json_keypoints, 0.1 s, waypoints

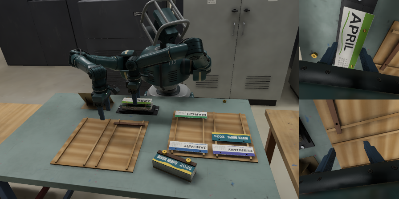R 473 -221 95, 1 0 -100, 100 1 1, 70. L 297 -114 68, 0 -1 -100, 100 1 0, 55. Base. Camera 1318 209 696, -84 -21 -51, -20 98 -7
{"right": {"points": [472.1, -221.5, 215.0, 428.2, -222.0, 94.6, 518.2, -220.6, 95.4]}, "left": {"points": [297.7, -112.5, 187.7, 334.8, -113.3, 67.6, 259.7, -114.1, 67.9]}, "base": [0.0, 0.0, 0.000]}

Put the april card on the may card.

{"right": {"points": [472.7, -222.2, 215.0, 428.1, -221.6, 94.8, 518.2, -221.0, 95.2]}, "left": {"points": [296.8, -112.0, 177.5, 332.0, -113.6, 57.7, 262.9, -113.7, 57.4]}, "base": [-0.2, -0.3, 0.000]}
